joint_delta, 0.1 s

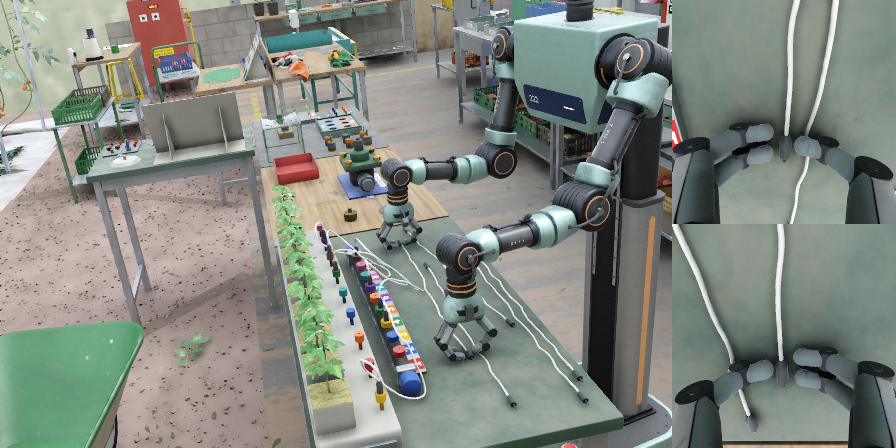R joints 8 -1 93 -7 -102 6, 460 -251 0, -1 -9 -100, 99 -13 0, 19, tips 0 -19 129, 12 17 130, -12 18 130. L joints 30 6 63 0 -92 -12, 574 310 1, 1 9 -100, -99 15 0, 20, tips 0 19 129, 12 -18 131, -12 -18 130. Torso joints 813. Base. Camera 1157 1344 843, -28 -87 -40, -93 35 -12

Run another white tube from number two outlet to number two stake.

R501499497499501500501t500499500i500502502m500500500 L500500497500504500501t500501501i500500500m500500500 B500500500
